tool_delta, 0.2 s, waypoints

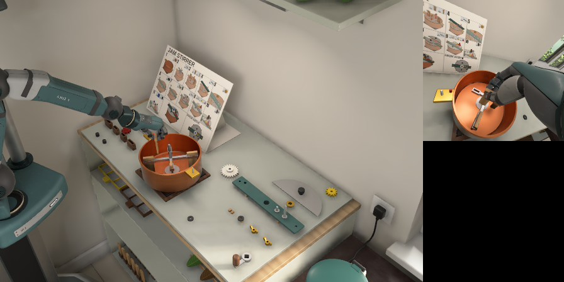R -241 1071 1325, 1 96 30, 99 -4 10, 5, tips 15 38 124, 24 57 126, 7 58 125. Base. Camera 1270, -2 64 77, 100 4 0

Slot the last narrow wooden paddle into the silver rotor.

R521523509500500498495t502519492i498489496m499490496 B500500500
